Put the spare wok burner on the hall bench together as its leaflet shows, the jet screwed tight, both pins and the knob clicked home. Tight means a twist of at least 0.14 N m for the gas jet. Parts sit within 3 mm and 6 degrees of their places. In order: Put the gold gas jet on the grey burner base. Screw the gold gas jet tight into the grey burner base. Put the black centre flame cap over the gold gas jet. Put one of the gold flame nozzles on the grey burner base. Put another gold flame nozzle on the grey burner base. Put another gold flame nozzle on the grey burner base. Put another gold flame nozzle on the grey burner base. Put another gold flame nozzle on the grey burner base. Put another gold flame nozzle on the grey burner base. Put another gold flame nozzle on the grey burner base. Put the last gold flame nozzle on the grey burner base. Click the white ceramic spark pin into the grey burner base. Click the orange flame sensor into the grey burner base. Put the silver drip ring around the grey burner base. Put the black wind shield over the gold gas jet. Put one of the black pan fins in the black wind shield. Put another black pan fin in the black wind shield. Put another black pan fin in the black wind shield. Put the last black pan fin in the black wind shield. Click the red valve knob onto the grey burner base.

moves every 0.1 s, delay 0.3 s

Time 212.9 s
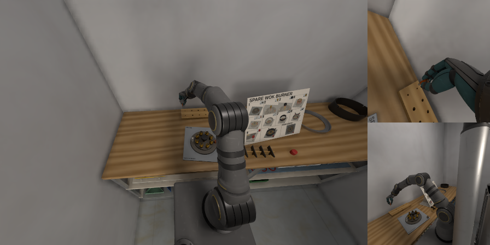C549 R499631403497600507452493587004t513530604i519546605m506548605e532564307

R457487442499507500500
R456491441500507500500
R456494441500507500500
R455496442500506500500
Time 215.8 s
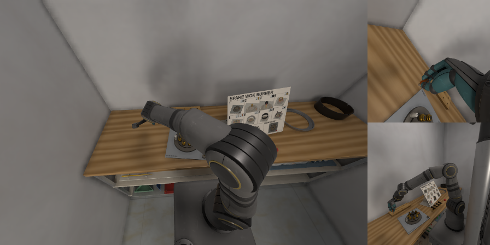C549 R463621354498600507468493595004t513530604i520546605m506548605e526549274

B501427500
B501426500
B500426501
B500427501
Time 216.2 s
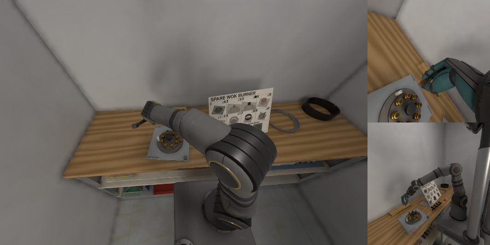C549 R463621354498600507468493595004t513530604i520546605m506548605e526549274

B500430500
B501432500
B501436500
B501440500
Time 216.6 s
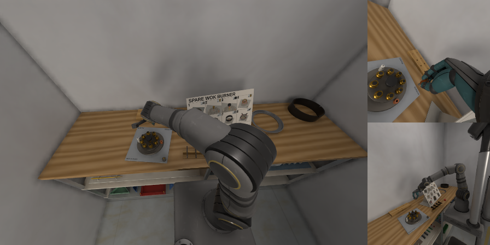C549 R462621354498600507468493595004t513530604i520546605m506548605e525549274

B500446500
B500452500
B500460500
B500467500
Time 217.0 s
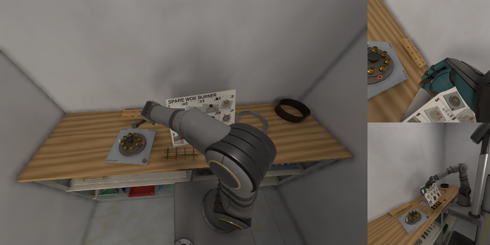C549 R462621354498600507468493595004t513530604i520546605m506548605e525549273

B500474500
B500482500
B500491500
hold
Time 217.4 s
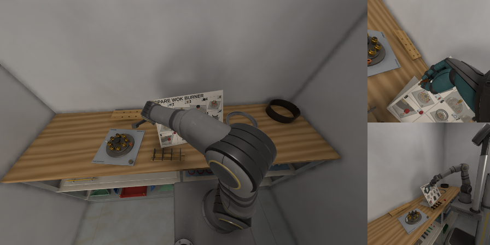C549 R462621354498600507468493595004t513530604i520546605m506548605e525549273

hold
hold
hold
R485499498500502500500
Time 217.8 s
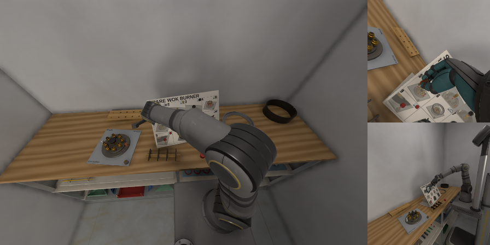C549 R462621354498600507468493595004t513530604i520546605m506548605e525549274

R468500496500504500500
R449500493500508500500
R438500492500511500500
R431502491501514500500
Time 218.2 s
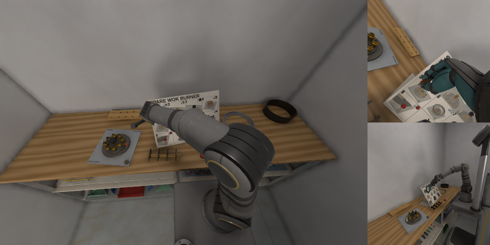C549 R460621354498600507469493595004t513530604i520546605m506548605e525549274

R428507490501515499500
R430517490501516499500
R435528491501517500500
R445542492501517500500t502517493m498491495
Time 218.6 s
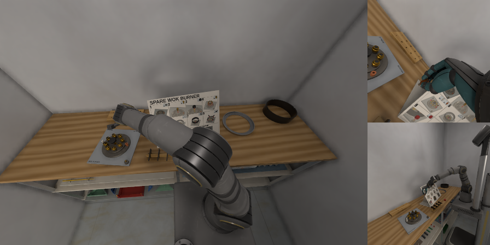C549 R440621351500600507481493598004t513530604i520546605m506548605e511555276

R456553493501516500500
R471562495501514500500
R483564497501512500500
R492558499500509501500
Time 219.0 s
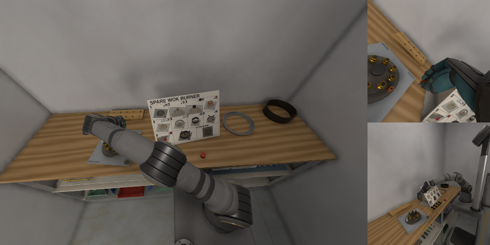C549 R420631348503600508500492600004t513531604i520546605m505548605e491571279

R497547500500507501500
R500529501
R501514501t500515494
hold
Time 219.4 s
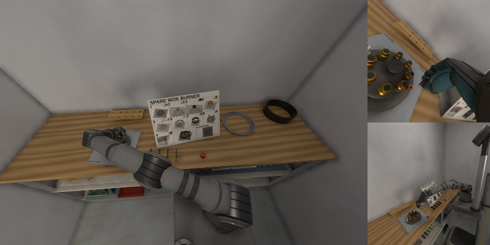C549 R414651347504600508513492599003t513532603i520546605m504547604e481590282

R501501500
hold
hold
R501500500500500502500
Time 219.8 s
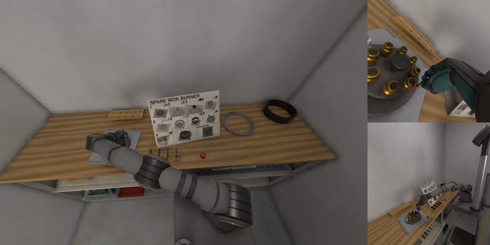C549 R414656347504600508516492598003t513532603i520546605m504547604e479595283

R501500501499500504500
R501502501499500504500
R501503500
R501506500
R501507500
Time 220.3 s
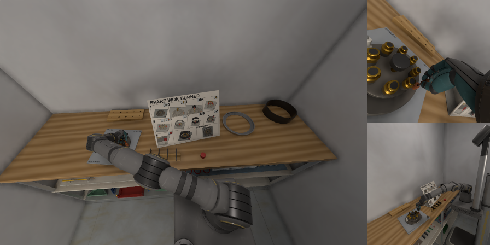C549 R414657347502600507516492598003t513532603i520546605m504547604e480594282

hold
hold
hold
R501500500
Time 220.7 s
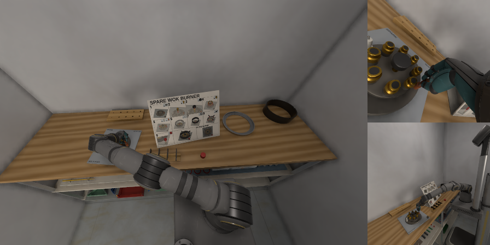C549 R414658347500600507516493598003t513532603i520546605m504547604e480593282

hold
Rt499515494m501490495
R501501500
R501505500
R500509500
R500511500
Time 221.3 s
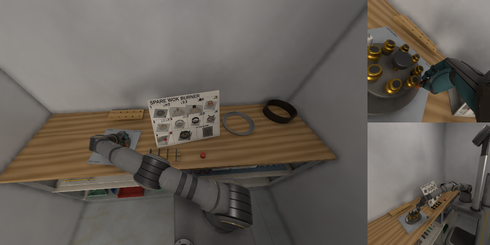C549 R414659347500600507516493598003t513532603i520546605m504548604e480594282

R500511501
R501511500
R501512500m499490496
hold
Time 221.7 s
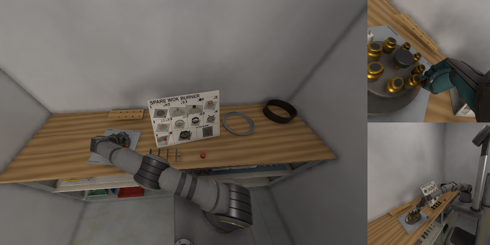C549 R413661347500600507516493598003t511531603i520545605m505549605e479595282

Rt502515495i498494498m499489495
hold
hold
R502504501m500488494
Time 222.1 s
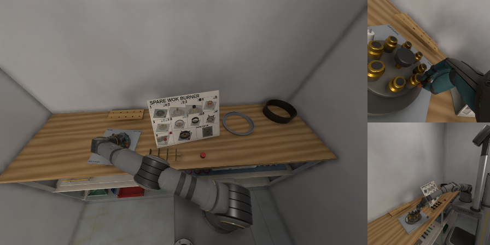C549 R413663347499600507516493598002t511532603i520544604m505549605e479596283

R502502501
R502499501
R502497501
R502496501
hold
Rt504515494m501488494
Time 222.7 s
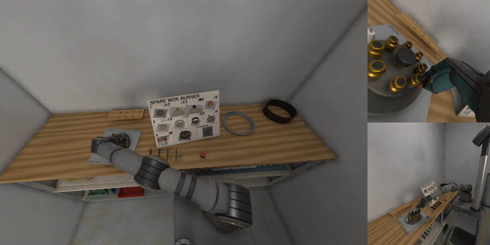C549 R413662347500600507516493598002t510532603i520544604m504549605e479596283

hold
hold
hold
Rt501508497i499497499m499494497
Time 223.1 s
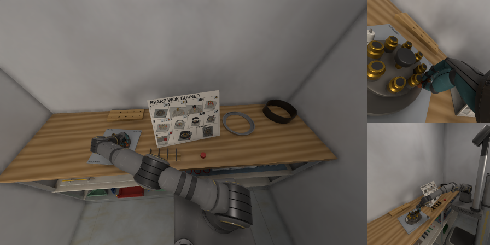C549 R414662347500600507516493598003t511532604i520544605m504549605e479595282

Rt499500500i499500500m499500500
Rt500499500i500501500m500501500
Rt500499500i500502500m500502500
Rt501499500i500502500m500502500
Rt500498500i500502500m500502500
Rt501496500i500507500m500503500
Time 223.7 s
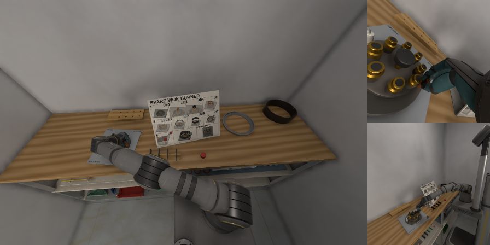C549 R413662347500600507516493598007t511529604i520546605m505551606e479595282

Ri500508500
Ri500506500
R501500500i500502500
hold
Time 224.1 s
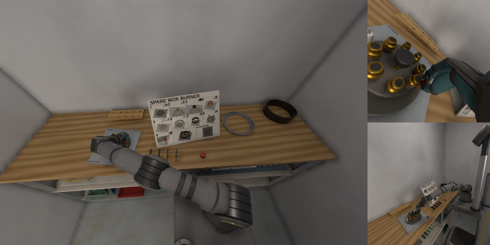C549 R414661347500600507516493598014t512526604i520551605m505553606e479595282

hold
R503491500500501500500
R507475499499504500500
R521465497499508501500
R542466494498511501500
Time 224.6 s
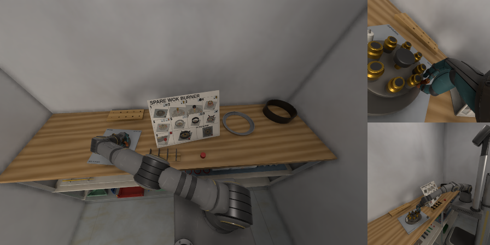C549 R414662347500600507516493598017t512525604i520555605m505554606e479595282

R561476491498514501500
R573487489497516500500
R578494488497518500500
R580498488496520500500
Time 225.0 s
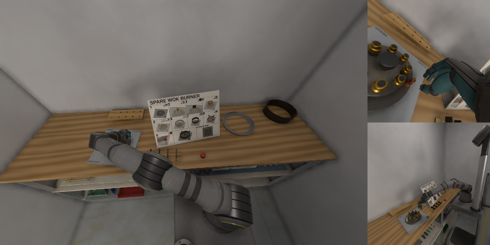C549 R421652346499600506525495597017t512525604i520554605m505554606e482586280

R580499488496521501500
R581500487496522501500
R580500487496523501500
R580500487496524501500
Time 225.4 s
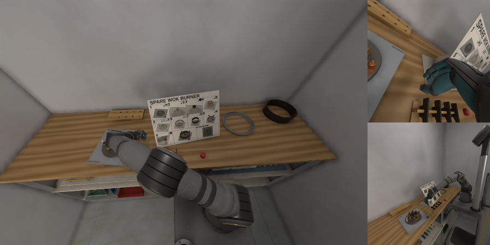C549 R445650342499600503543498590017t512525604i520554605m505554606e491569274

R580500488496525502500
R581500489497526502500
R581500491497527502500
R581500494497527502500
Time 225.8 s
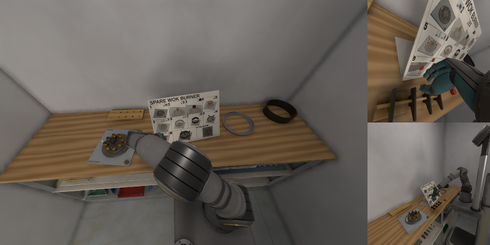C549 R470650338497600499564503577017t512525604i520554605m505554606e502559271

R581500498497528503500
R581500502497528503500
R581500506497528504500
R580500509498528504500
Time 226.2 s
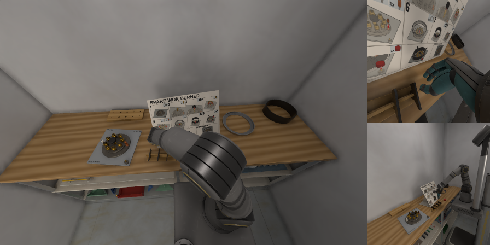C549 R496650335493600497583508555017t512525604i520554605m505554606e514552272

R579500513498528504500
R578500516499528504500e504501511
R577500519499527504500
R577500522500527504500
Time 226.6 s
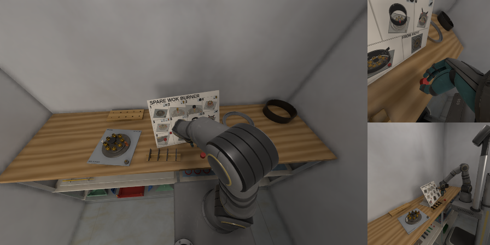C549 R521650337487599498596513526017t512525604i520554605m505554606e525549274

R576499525500526504500
R575500527500526503500
R574500530501525503500
R574501531501525503500
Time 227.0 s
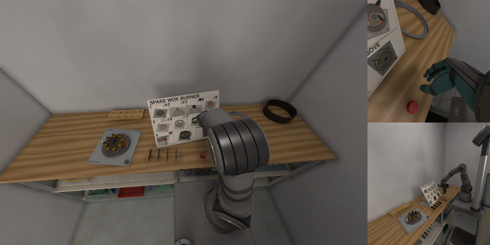C549 R546650343481598501598519496017t512525604i520554605m505554606e525550279

R573501532502524504500
R573501532502523504500
R572500533502522503500
R572500533502521503500
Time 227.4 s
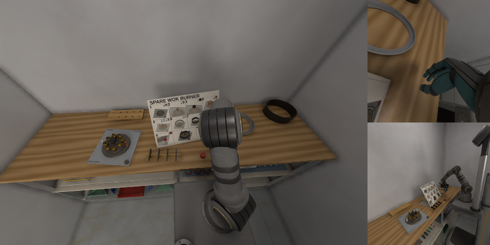C549 R570650353479597507592522468017t512525604i520554605m505554606e523556294

R571503533503520502500
R571506533503519502500
R567515531503517502500
R561526528502516502500
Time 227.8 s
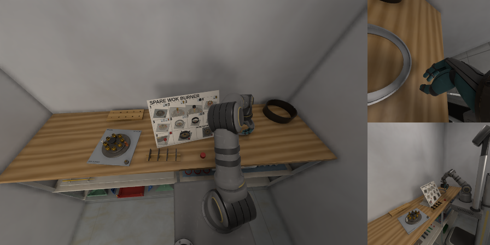C549 R593650364478596514580526447017t512525604i520554605m505554606e532567311

R547536521502513501500
R528540512502510501500
R513533506502506500500
R504521503
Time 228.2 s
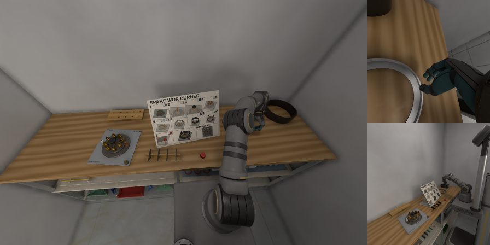C549 R614655374479596520568529433017t512525604i520554605m505554606e551584322

R501509501
hold
hold
hold
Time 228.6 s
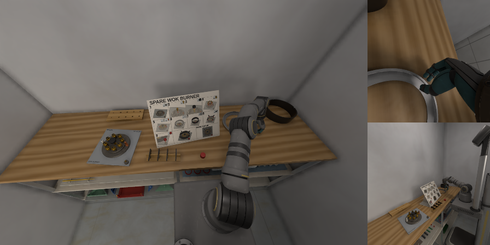C549 R619665376479595523563531429017t512525604i520554605m505554606e560596324

R500500497
R501500494
R501500494
R501501496
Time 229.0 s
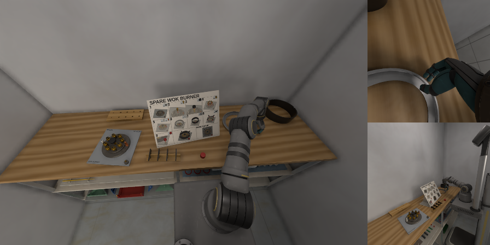C549 R619666376480595523563531429017t512525604i520554605m505554606e560596324

R500509498
R500515499
R500515500
R500509500500501500500
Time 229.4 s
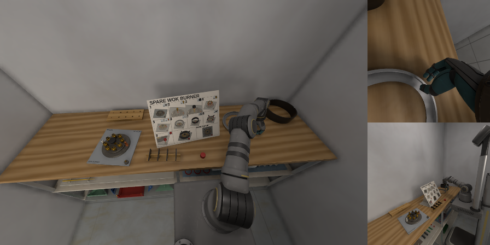C549 R619666375480595523563531429017t512525604i520554605m505554606e559595324

hold
R500501500
hold
hold
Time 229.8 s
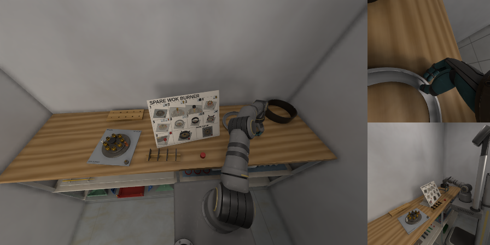C549 R619670374480595523563531429017t512525604i520554605m505554606e559597325

Rt501504500i500496500m500495499
Rm500495500
Rt500504500i500496500m500495500
Rt500504500i500496500m500495500
Rt500504500i500496500m500495500
Rt500504500i500496500m500495500
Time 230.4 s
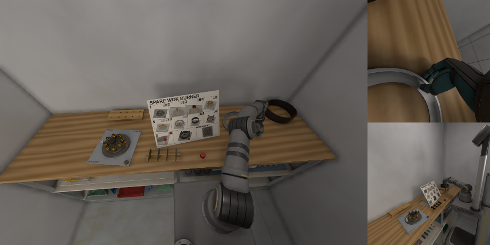C549 R619670374480595523563531428011t513527604i520551605m505551605e559597325

Rt500504500i500496500m500497500
Rt500499500i500496500m500500499
Rt501508497i499497498m500495497
Rt503526487i497489494m499486492
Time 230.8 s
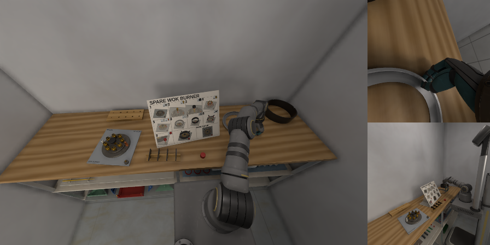C549 R619670374480595523563531428003t513531604i520547605m505546606e559597325

Rt506540474i495482490m498480488
Rt507542469i495480489m498478486
R499490497m499479485
R499474492
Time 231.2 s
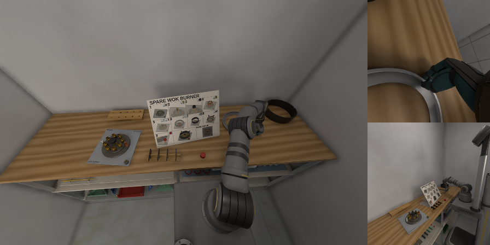C549 R619671374480595523563531428000t513533604i520544604m504544605e559597325

R498457481
R496445468501499501500
R493439457501495501500
R492438451500491501500
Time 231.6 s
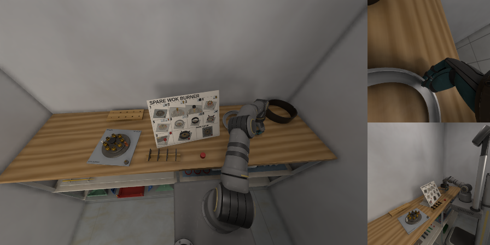C549 R619666373480595523563530428000t513534604i520543604m505544605e558595324

R485439450500486501500
R476442452500482501500
R461449458500479501500
R446459465499477501500
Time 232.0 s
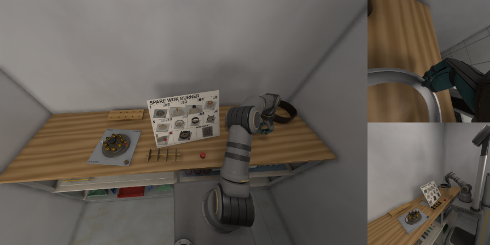C549 R617647360479595522567530432000t513534604i520543604m505544605e551577318

R434470474499475501500
R427480482499473501500
R423488489499471502500
R421494494499470502500
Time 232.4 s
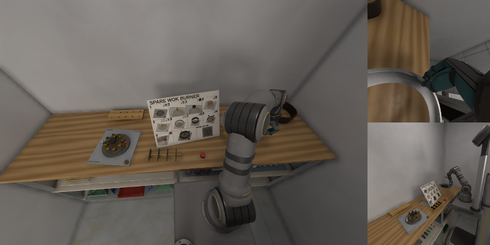C549 R605631347475595517580530449000t513534604i520543604m505544605e541558301

R420498499500469501500
R420500501500469501500
R419502503500468501500
R419503504500469501500
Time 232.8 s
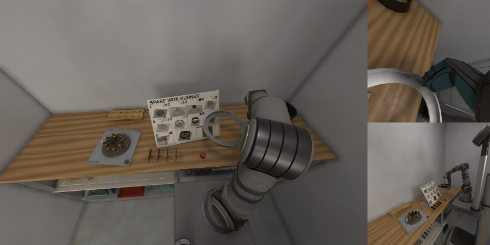C549 R580628343471595508592530476000t513534604i520543604m505544605e540548277

R419504505500469501500
R419504505500470502500
R419504505499470502500
R419504504499472502500
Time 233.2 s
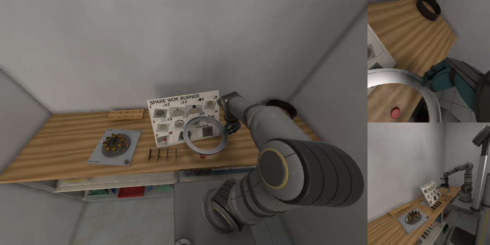C549 R554629343471596497595530509000t513534604i520543604m505544605e545547267

R419504504500473501500
R418504505500475501500
R418504505500477502500
R418504505499479502500
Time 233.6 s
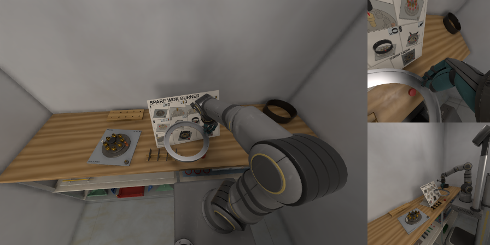C549 R528630344473595487587530539000t513534604i520543604m505544605e542547268

R418504504499483502500
R419504504499487501500e454512516
R419505504500492501500
R419505504
